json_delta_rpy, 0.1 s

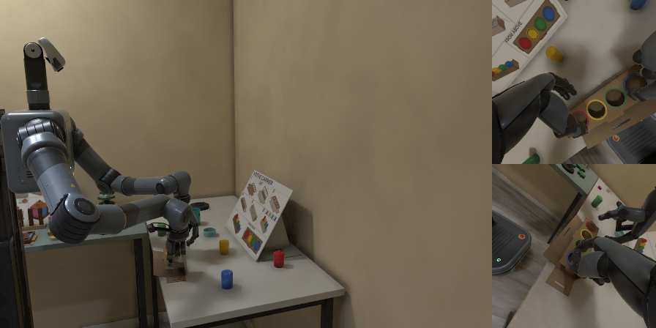R 435 -174 49, 0 -15 -99, 11 98 -15, 0, tips 35 78 94, 29 109 121, 6 41 65, -13 37 59. L 483 -7 78, -51 8 -86, -85 9 52, 66, tips 17 -8 124, 27 -90 125, 6 -91 124, -13 -40 66. Base. Camera 233 -1392 622, 35 92 -18, 93 -36 -1

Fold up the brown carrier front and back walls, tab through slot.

{"left": {"position": {"x": 0.1, "y": -0.2, "z": -4.4}, "grip": 0.50, "thumb": {"thumb_x": 0.0, "thumb_y": -2.9, "thumb_z": -0.2}, "index": {"index_x": -0.2, "index_y": 4.0, "index_z": -0.4}, "middle": {"middle_x": 0.0, "middle_y": 3.7, "middle_z": -0.3}}}
